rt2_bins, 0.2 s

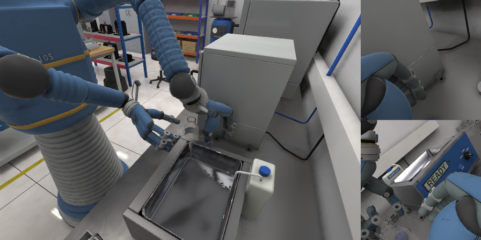R 682 179 92, 76 52 -38, 57 -82 0, 105, tips 26 9 198, 37 140 200, 7 140 199, -22 141 193. L 871 216 100, 14 -1 -99, -31 -95 -3, 75, tips 27 -24 198, 42 -125 200, 11 -125 200, -18 -64 106. Camera 1001 -313 590, -41 69 -60, 85 52 1

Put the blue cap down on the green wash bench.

0 114 109 138 124 134 141 80 128 128 128 128 128 128 128 128 128 128 128 128 127 127 150 126 106 127 129 128 128 128 128 128 128 128 128 128 128 128 128
